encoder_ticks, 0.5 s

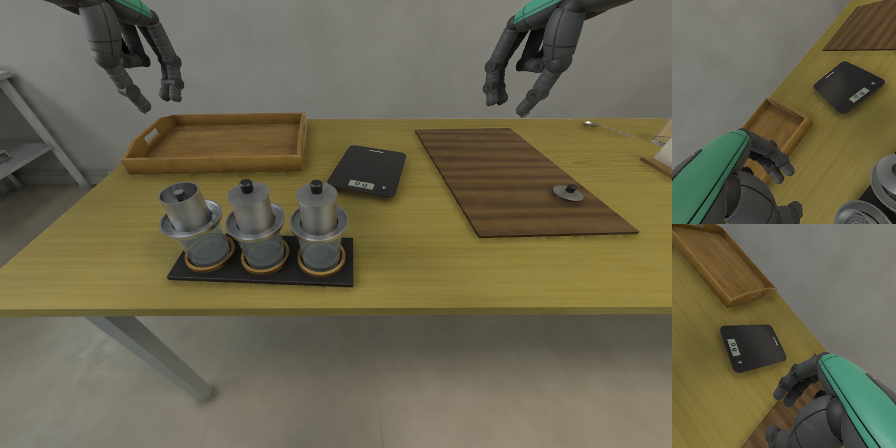R joints 126 58 -76 97 90 -82 21, 597 -229 415, 0 0 -100, 94 34 0, 27, tips 15 26 125, 24 68 125, 7 68 125, -10 40 66, -21 39 60. L joints 125 59 -74 96 89 -82 20, 599 235 420, 1 -1 -100, -94 34 -1, 27, tips 15 -25 125, 23 -68 126, 6 -67 126, -10 -40 66, -22 -39 59. Torso joints 102. Base. Head 0 24. Camera 237 0 529, 73 0 -68, 0 -100 0
3484,2711,1184,3149,3068,1112,2284,27,15,26,125,24,68,125,7,68,125,-10,40,66,-21,39,60,3474,2715,1203,3143,3065,1109,2272,27,15,-25,125,23,-68,126,6,-67,126,-10,-40,66,-22,-39,59,102,0,0,2048,2048,2320

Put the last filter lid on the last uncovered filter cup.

3445,2753,1174,3129,3027,1142,2279,33,15,23,125,24,71,125,7,71,125,-10,40,66,-21,39,60,3474,2715,1203,3143,3065,1109,2272,27,15,-25,125,23,-69,126,6,-67,126,-10,-40,65,-21,-39,59,102,0,0,2048,2048,2320
